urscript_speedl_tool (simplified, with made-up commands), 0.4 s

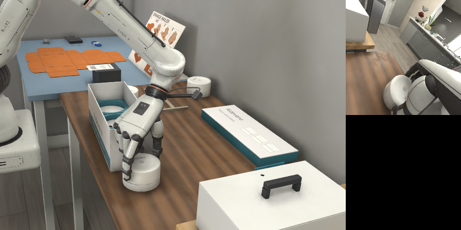R -59 597 986, 0 100 0, -60 0 -80, 66, tips 21 7 177, 21 127 178, 9 62 95, -14 58 85, -30 58 77. Base. Camera 655, 2 41 91, 100 -5 0

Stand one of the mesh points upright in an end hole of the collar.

speedl(in_tool([-0.001, 0.000, -0.005, 0.00, 0.00, 0.00]), a=5)
rq_move(158)
set_thumb([0.000, 0.000, 0.000])
set_index([0.000, 0.000, 0.000])
set_middle([0.000, 0.001, -0.010])
set_ring([-0.001, 0.003, -0.008])
set_little([-0.002, 0.003, -0.007])
set_base([0.000, 0.000, 0.000])
